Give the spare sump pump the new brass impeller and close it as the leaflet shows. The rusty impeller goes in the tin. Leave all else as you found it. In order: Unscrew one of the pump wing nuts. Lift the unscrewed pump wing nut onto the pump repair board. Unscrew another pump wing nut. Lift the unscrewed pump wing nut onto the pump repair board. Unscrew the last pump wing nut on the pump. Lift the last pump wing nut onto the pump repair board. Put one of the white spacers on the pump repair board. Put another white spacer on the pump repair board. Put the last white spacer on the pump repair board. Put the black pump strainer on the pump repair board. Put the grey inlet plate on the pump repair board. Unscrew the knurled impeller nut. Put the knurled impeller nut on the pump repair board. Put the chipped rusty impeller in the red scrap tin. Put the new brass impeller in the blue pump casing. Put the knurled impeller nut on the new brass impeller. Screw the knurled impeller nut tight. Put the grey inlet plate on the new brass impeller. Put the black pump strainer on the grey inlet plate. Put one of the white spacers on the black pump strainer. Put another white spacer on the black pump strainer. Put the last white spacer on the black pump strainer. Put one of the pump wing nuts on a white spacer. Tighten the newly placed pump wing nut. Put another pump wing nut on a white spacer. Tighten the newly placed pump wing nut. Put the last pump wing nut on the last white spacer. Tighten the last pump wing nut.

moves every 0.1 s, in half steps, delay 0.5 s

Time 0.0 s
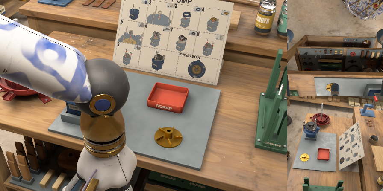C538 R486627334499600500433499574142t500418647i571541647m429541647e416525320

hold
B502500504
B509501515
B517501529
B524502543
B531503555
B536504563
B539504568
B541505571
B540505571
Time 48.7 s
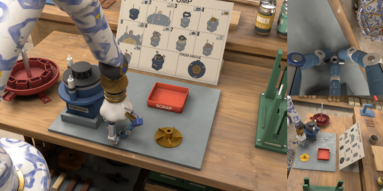C538 R482677424500600500403500477017t500483645i514507645m485509645e456543393

R498390499
R500390500499502502500
R494392508
R486394518499502502500
R470406534
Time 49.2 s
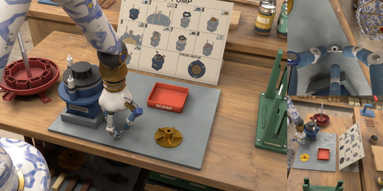C538 R482665424500600500403500477033t500475646i521512646m478513647e450537387

R454424552
R440450570499502502500
R431472579
R429490582
R429498582500502500500
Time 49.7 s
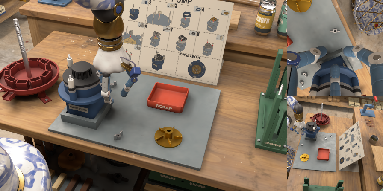C538 R480635426500600500402500478034t500475646i521512646m478513647e435528374

R426500583
R427502581
R437508571
R452518556502502501500
R472538531
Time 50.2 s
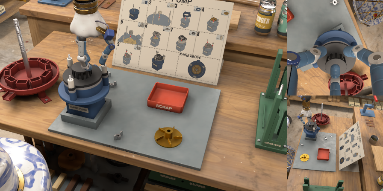C538 R464623444500600499402500480034t500475646i521512646m478513647e431528377

R490554510
R499550502
R502536501
R501520498502500501500
hold
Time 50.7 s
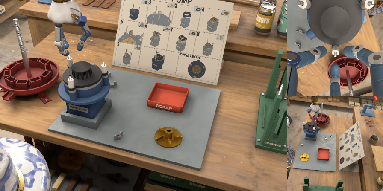C538 R446625464501600499402500481034t500475646i521512646m478513647e432532390

hold
R500498500
Rt500502500i498499500m502498500
Rt500508500i493496500m507496500
R498500499t500511500i490494500m511494500
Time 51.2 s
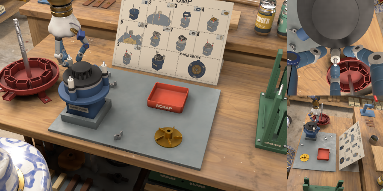C538 R445636466500600500402500481034t500475646i521512646m478513647e434535395

Rt500504500i497498500m503498499
Rt500504498i494497497m506496497
Rt500502500i498499500m502499500
Rt500501500i498499500m501499500
Rt500504498i494497497m506497497
Rt500508496i489493494m511494494
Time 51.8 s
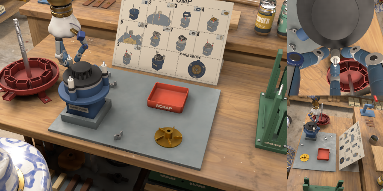C538 R445636466500600500402500481021t500482646i516509647m484509647e434535394

Rt500509496i488493493m512493493
R500498500i490494494m510494494
R500488500
R500472500
R501448498t500508496
